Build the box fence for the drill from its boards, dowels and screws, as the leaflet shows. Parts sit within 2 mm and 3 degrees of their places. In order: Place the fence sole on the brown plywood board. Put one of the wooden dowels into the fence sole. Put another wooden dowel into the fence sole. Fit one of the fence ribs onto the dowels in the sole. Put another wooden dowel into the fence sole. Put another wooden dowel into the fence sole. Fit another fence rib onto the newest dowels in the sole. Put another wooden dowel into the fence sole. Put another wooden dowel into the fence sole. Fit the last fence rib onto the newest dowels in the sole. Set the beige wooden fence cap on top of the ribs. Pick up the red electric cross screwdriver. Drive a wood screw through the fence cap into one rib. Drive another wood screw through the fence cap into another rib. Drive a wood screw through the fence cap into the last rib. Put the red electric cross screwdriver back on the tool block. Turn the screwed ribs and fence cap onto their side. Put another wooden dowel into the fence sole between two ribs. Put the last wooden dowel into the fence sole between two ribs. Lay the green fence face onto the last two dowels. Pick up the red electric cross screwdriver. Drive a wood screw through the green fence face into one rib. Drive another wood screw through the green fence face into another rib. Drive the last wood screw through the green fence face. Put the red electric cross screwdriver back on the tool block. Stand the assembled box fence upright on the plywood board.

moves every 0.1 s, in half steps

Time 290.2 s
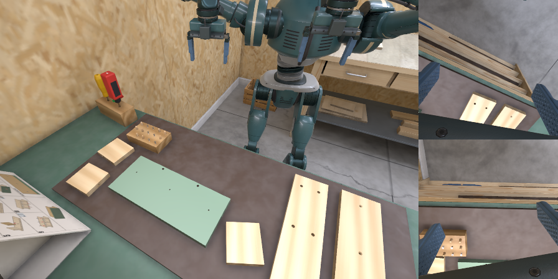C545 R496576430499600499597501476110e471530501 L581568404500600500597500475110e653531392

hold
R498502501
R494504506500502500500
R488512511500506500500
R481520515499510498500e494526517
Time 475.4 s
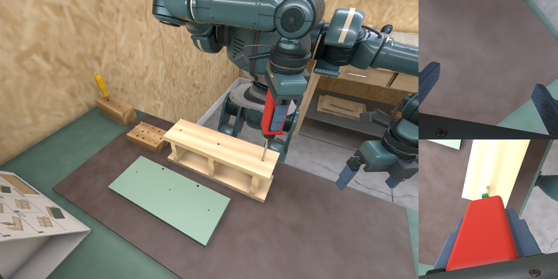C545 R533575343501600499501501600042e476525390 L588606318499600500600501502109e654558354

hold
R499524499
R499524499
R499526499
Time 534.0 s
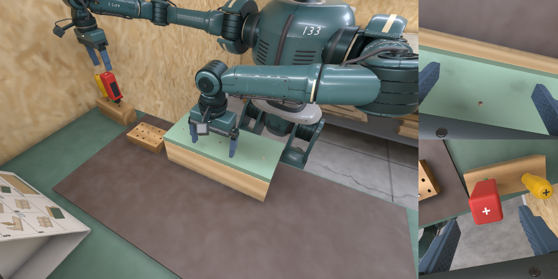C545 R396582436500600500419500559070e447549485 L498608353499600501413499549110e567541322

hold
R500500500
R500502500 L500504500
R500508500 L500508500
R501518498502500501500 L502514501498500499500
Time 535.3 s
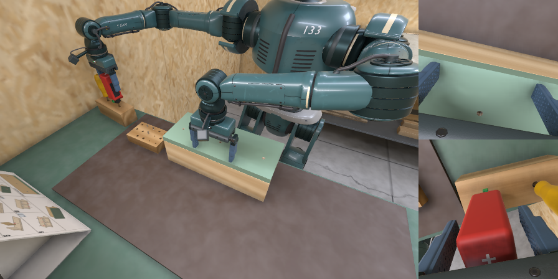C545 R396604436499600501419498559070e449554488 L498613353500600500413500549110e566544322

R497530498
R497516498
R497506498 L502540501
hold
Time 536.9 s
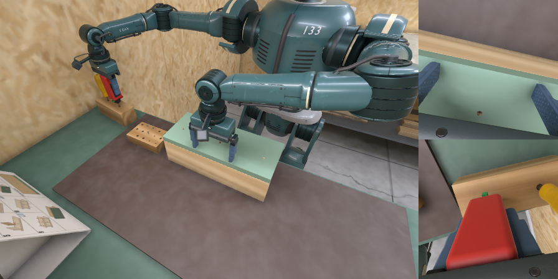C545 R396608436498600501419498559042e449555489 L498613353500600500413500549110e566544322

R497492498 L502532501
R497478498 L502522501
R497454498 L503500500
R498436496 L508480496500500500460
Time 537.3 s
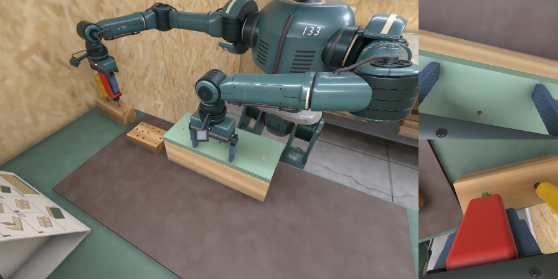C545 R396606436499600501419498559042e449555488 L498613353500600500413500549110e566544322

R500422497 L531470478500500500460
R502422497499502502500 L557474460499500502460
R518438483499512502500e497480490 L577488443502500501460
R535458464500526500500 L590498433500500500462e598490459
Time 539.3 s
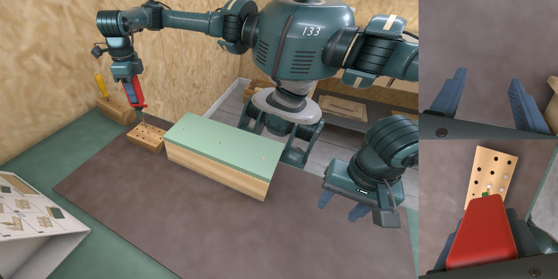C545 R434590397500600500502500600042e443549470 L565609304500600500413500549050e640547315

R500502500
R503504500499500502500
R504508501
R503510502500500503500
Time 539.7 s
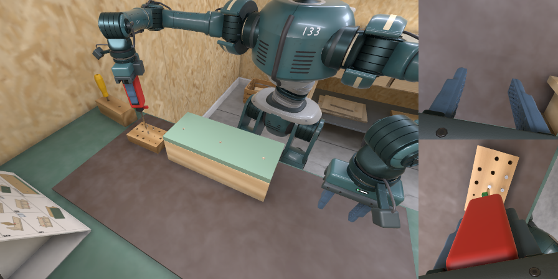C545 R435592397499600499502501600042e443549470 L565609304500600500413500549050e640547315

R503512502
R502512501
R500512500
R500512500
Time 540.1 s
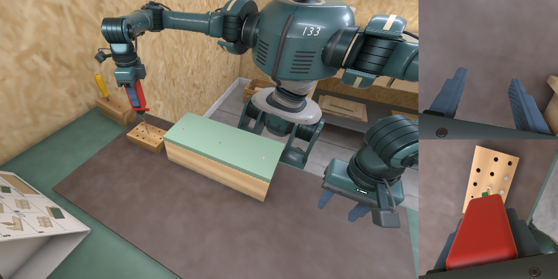C545 R435595397499600500502500600042e443550471 L565609304500600500413500549050e640547315

R500510500
R502508501
R502508501
R500508500
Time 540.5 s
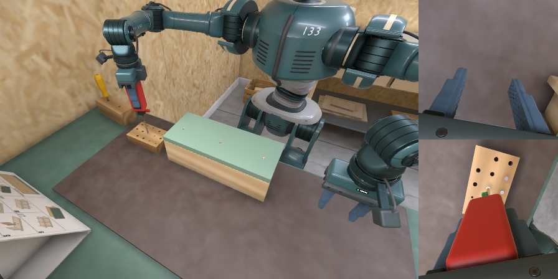C545 R435596397498600500502500600042e443551471 L565609304500600500413500549050e640547315

hold
hold
hold
hold
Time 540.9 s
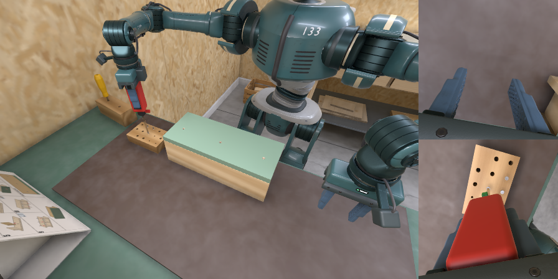C545 R435596397499600500502500600042e443551471 L565609304500600500413500549050e640547315

hold
hold
hold
hold
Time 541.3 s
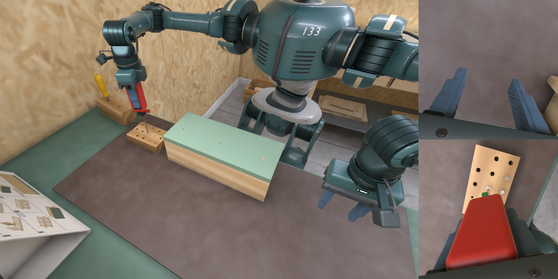C545 R435596397499600500502500600042e443551471 L565609304500600500413500549050e640547315

hold
R500502500
R500500500
R500494500
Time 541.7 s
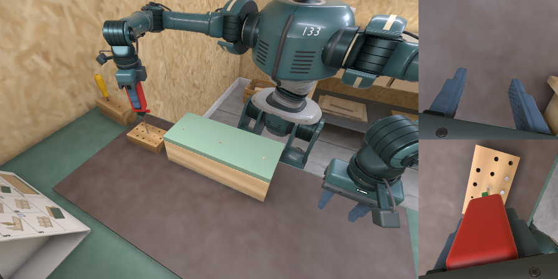C545 R435596397498600500502500600042e443551471 L565609304500600500413500549050e640547315

R500486500
R500474500
R500466500
R498460499
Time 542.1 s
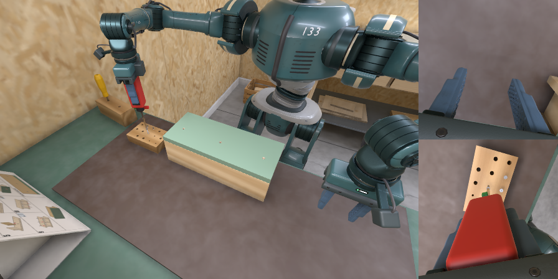C545 R435592397498600500502500600042e443550471 L565609304500600500413500549050e640547315

R500454500
R501438498
R504424498e501472488
R516420492e502466481
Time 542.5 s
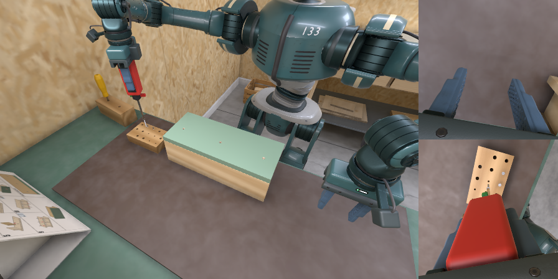C545 R436578397499600500502500600042e444546469 L565609304500600500413500549050e640547315

R536424482e502466474
R566442469e504460468
R590462460e506458459
R602476454e506464452
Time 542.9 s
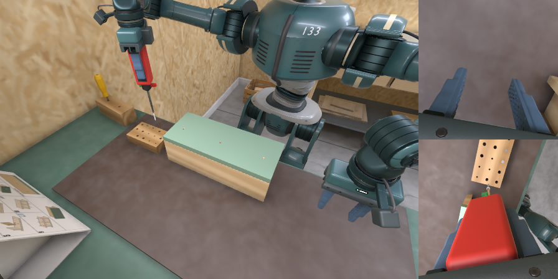C545 R448567391498600500502500600042e444537462 L565609304500600500413500549050e640547315

R606482452500502500500e507470440
R598486456e509474442
R586488462e511476446
R560490473
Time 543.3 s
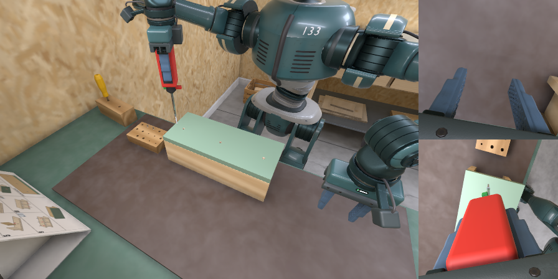C545 R469564382498600500503500600042e446531449 L565609304500600500413500549050e640547315

R538494483
R518496493
hold
hold
hold
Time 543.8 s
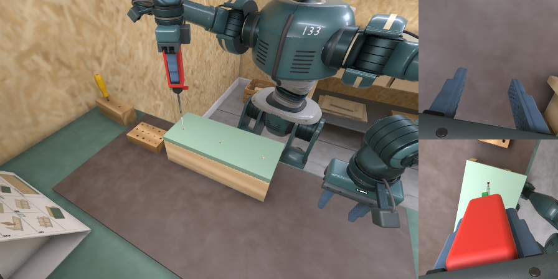C545 R474564380498600500503500600042e447530446 L565609304500600500413500549050e640547315

R498502499
R498506499
R500512500
R502514501500498500500
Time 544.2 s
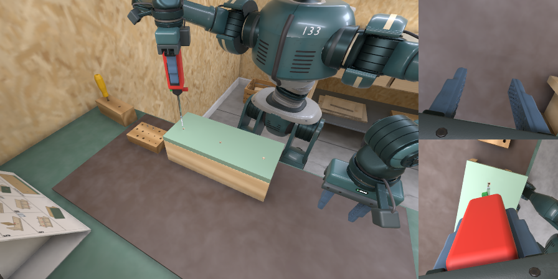C545 R474565380498600500503500600042e447531446 L565609304500600500413500549050e640547315

R499516502
R499516502
R500514500
R500514500
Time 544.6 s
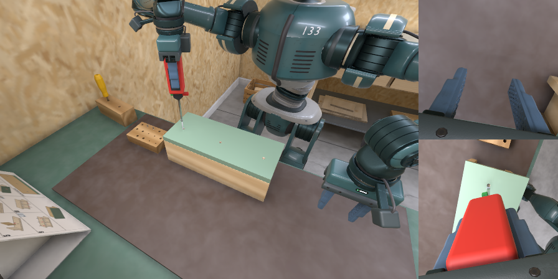C545 R473569380498600500502500600042e446533446 L565609304500600500413500549050e640547315

R500514500
R502514501
R502512501
R500510500
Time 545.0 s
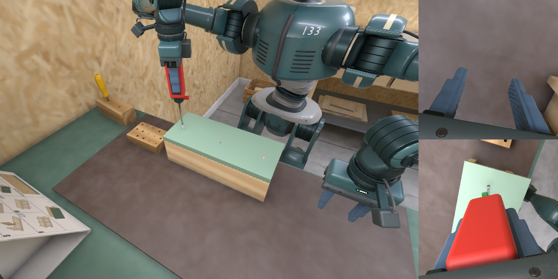C545 R474572380498600500502500600042e446534447 L565609304500600500413500549050e640547315

R500508500
R500506500
R500510500
R500514500
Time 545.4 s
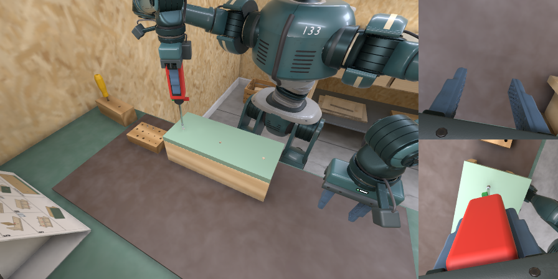C545 R474573380498600500502500600042e446534447 L565609304500600500413500549050e640546315

R500518500
R498522499
R497524500
R497526500
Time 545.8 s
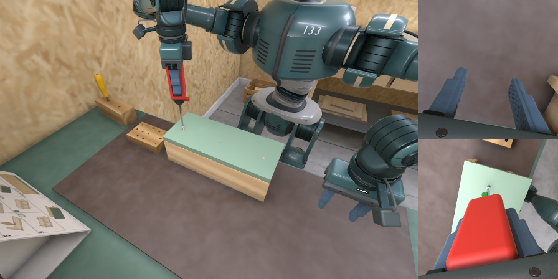C545 R474573380498600499502501600042e446535447 L565609304500600500413500549050e640546315

hold
R498526499
R498526499
hold
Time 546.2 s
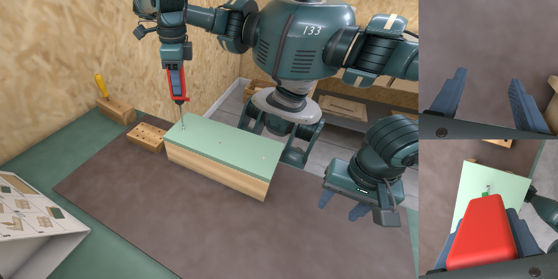C545 R474574380498600500502500600042e446535447 L565609304500600500413500549050e640547315

R496526499
R496526499
hold
R498526499
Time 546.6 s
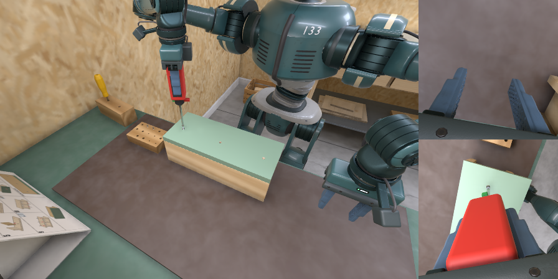C545 R474574380498600500501500600042e446535447 L565609304500600500413500549050e640547315

hold
hold
hold
R496524499
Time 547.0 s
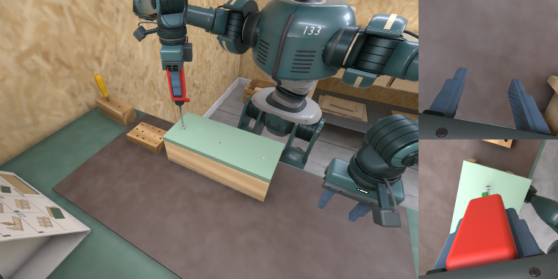C545 R474574380498600500501500600042e445535447 L565609304500600500413500549050e640547315

R496524499
R498524499
R498524499
hold
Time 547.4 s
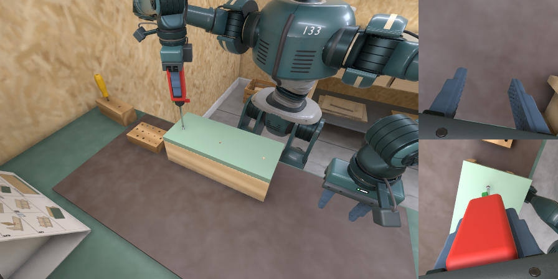C545 R474575380498600500501500600042e445535447 L565609304500600500413500549050e640547315

R496524499
hold
hold
R498524499
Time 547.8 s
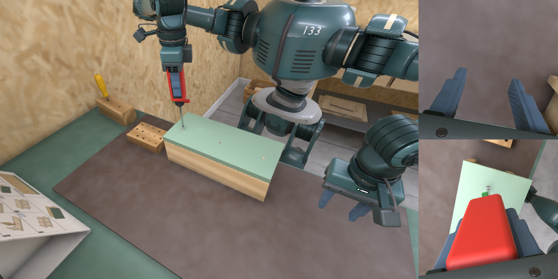C545 R474575380498600500501500600042e445536447 L565609304500600500413500549050e640547315

hold
hold
hold
hold
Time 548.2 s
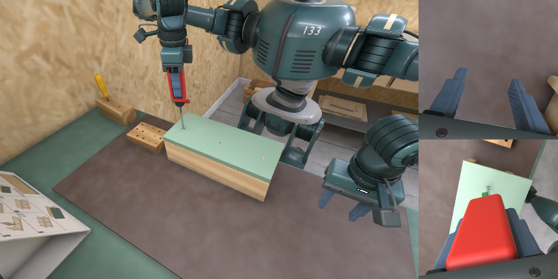C545 R474576380498600500501500600042e445536447 L565609304500600500413500549050e640547315

hold
hold
hold
hold
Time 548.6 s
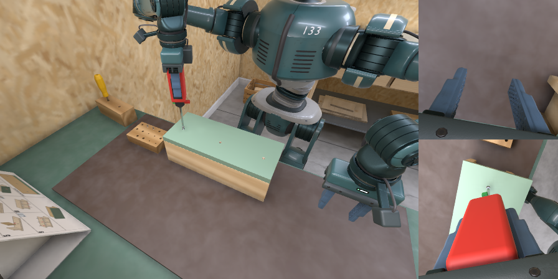C545 R474576380498600500501500600042e445536447 L565609304500600500413500549050e640547315

hold
hold
hold
hold
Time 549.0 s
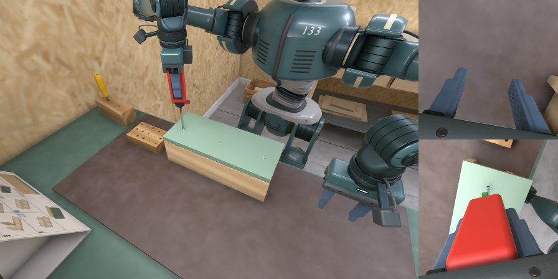C545 R474576380498600500501500600042e445536447 L565609304500600500413500549050e640547315

R497520500
hold
hold
R497520498
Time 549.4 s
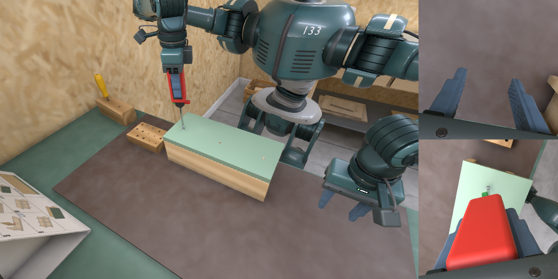C545 R474576380498600500501500600042e445536447 L565609304500600500413500549050e640546315

hold
R498520499
hold
R497522500
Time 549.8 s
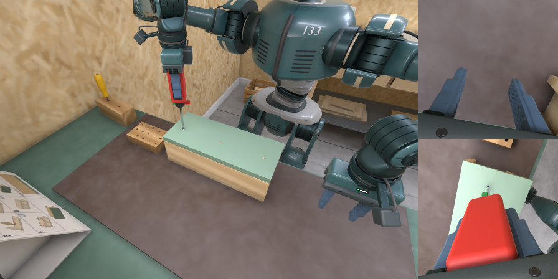C545 R474576380498600500501500600042e445536447 L565609304500600500413500549050e640546315

hold
hold
hold
R498522499
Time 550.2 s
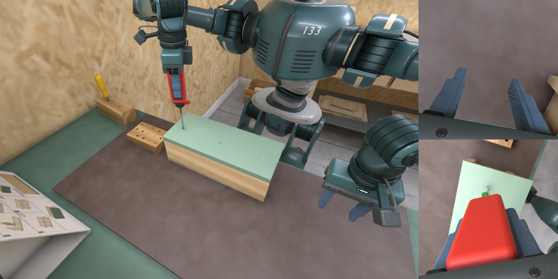C545 R474576380498600500501500600042e445536447 L565609304500600500413500549050e640547315

hold
R498522499
hold
R496524499
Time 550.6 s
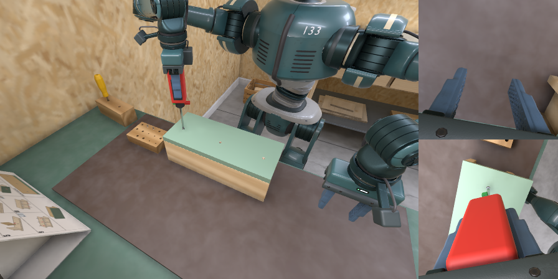C545 R474577380498600500501500600042e445536447 L565609304500600500413500549050e640547315

hold
hold
hold
R498524499
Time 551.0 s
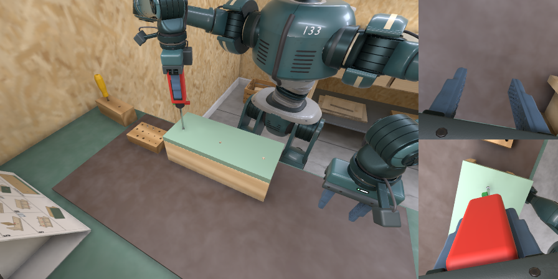C545 R474577380498600500500500600042e445536447 L565609304500600500413500549050e640547315

hold
hold
R496524499
hold
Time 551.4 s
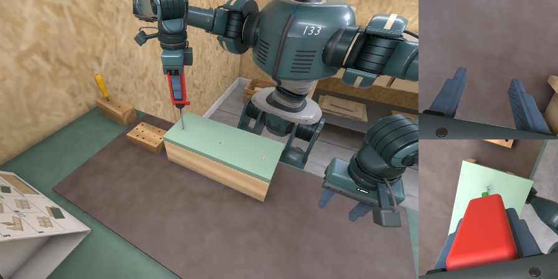C545 R474577380498600500500500600042e445536447 L565609304500600500413500549050e640547315

R496524499
R498526499
hold
hold
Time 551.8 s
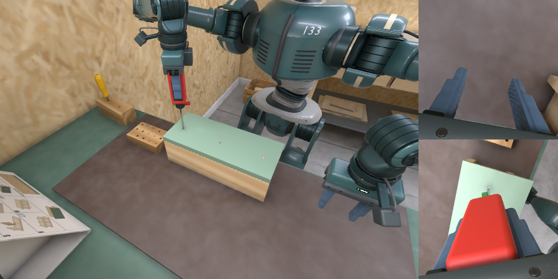C545 R474577380498600500500500600042e445536447 L565609304500600500413500549050e640546315

R496526499
hold
hold
hold
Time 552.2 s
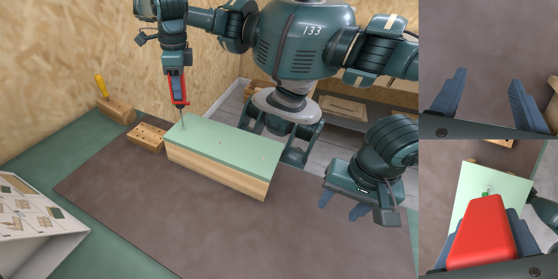C545 R474577380498600500500500600042e445537447 L565609304500600500413500549050e640547315

R497526500
hold
R497526498
R497526498
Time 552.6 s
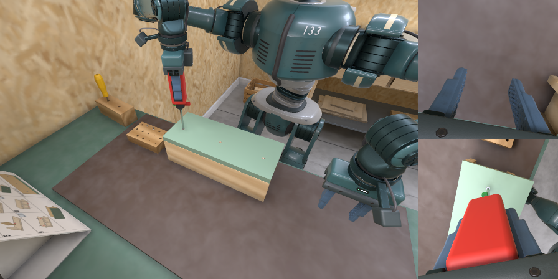C545 R474578380498600500500500600042e445537447 L565609304500600500413500549050e640547315

hold
R497526500
hold
R496526499
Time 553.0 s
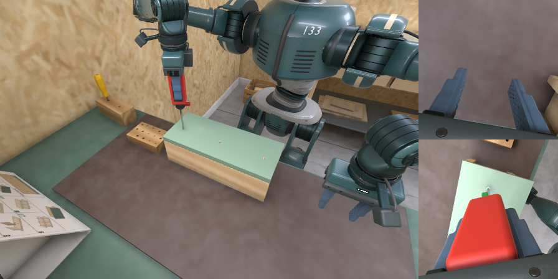C545 R474578380498600500500500600042e445537447 L565609304500600500413500549050e640547315

hold
hold
hold
hold
R498520499
